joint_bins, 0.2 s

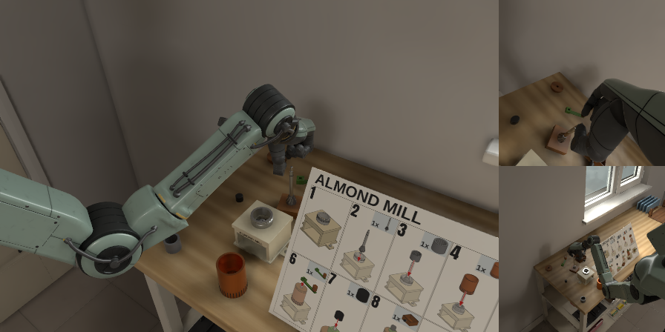R joints 33 32 89 23 -87 -30, 689 -273 148, 7 1 -100, 100 7 7, 9, tips 22 36 129, 23 76 130, 8 52 89, -13 48 80. Torso joints 674. Camera 24 -589 727, 66 42 -62, 49 -87 -6

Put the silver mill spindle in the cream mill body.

129 130 123 132 129 124 22 128 126 129 128 130 129 128 128 129 128 128 129 128
